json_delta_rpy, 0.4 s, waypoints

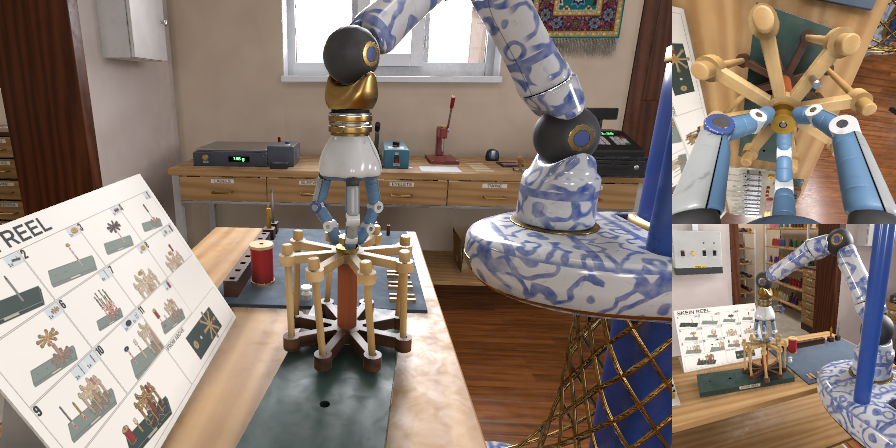R 448 253 195, 0 1 -100, -93 36 0, 19, tips 0 -19 146, 15 9 146, -14 8 146. Base. Camera 419 904 405, 7 -96 -28, -100 -7 0

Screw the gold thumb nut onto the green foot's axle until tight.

{"arm": {"position": {"x": -0.6, "y": -0.4, "z": 0.6}, "rotation": {"roll": 0.3, "pitch": 0.3, "yaw": -18.4}, "grip": 0.03, "thumb": {"thumb_x": 0.0, "thumb_y": 22.0, "thumb_z": -12.0}, "index": {"index_x": -25.6, "index_y": -15.0, "index_z": -17.8}, "middle": {"middle_x": 23.0, "middle_y": -16.7, "middle_z": -17.9}}, "base": {"forward": -0.2, "left": -0.1, "turn_left": 0.0}}
